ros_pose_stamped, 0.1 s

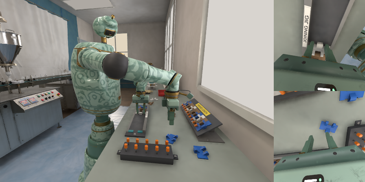R 489 -277 80, 1 1 -100, 5 -100 -1, 42. L 312 -41 26, 0 1 -100, -100 1 0, 36. Base. Camera 405 -893 365, -13 97 -21, 99 13 -2
right_pose: {position: {x: 0.4890, y: -0.2771, z: 0.0799}, orientation: {x: -1.000, y: -0.027, z: -0.003, w: 0.003}}
right_gripper: {position: 0.0416}
left_pose: {position: {x: 0.3120, y: -0.0415, z: 0.0257}, orientation: {x: -0.703, y: 0.711, z: 0.003, w: 0.001}}
left_gripper: {position: 0.0358}
base: {forward: 0.0000, left: 0.0000, turn_left: 0.000}

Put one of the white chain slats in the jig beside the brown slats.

right_pose: {position: {x: 0.4891, y: -0.2769, z: 0.0799}, orientation: {x: -1.000, y: -0.027, z: -0.003, w: 0.003}}
left_pose: {position: {x: 0.3120, y: -0.0414, z: 0.0255}, orientation: {x: -0.703, y: 0.711, z: 0.003, w: 0.001}}
left_gripper: {position: 0.0402}
base: {forward: 0.0001, left: -0.0001, turn_left: 0.000}
